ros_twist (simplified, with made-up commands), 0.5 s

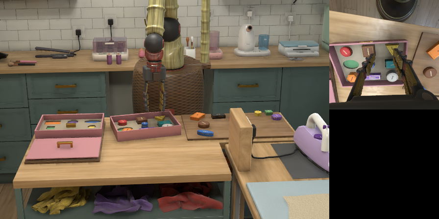R 449 -61 86, 0 -1 -100, -25 97 -1, 54. Camera 2557 -10 829, -94 0 -34, 0 100 -1

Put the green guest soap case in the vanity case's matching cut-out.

twist: {linear: {x: -0.044, y: 0.237, z: 0.003}, angular: {x: -0.02, y: -0.01, z: -0.15}}
gripper: {position: 0.054}
